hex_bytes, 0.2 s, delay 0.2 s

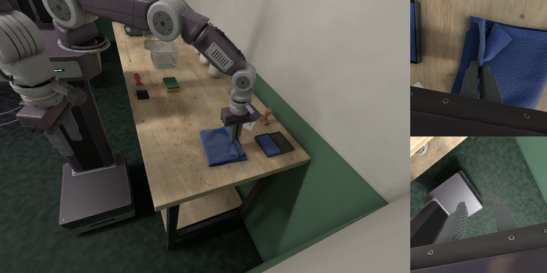R -285 421 317, 0 100 0, 2 0 -100, 40. L 195 530 493, 15 99 -4, -95 13 -27, 6. Camera 574, 11 73 67, 99 -15 0

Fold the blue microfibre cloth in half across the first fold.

800800800800800800A337FE8007EC821815801A2E
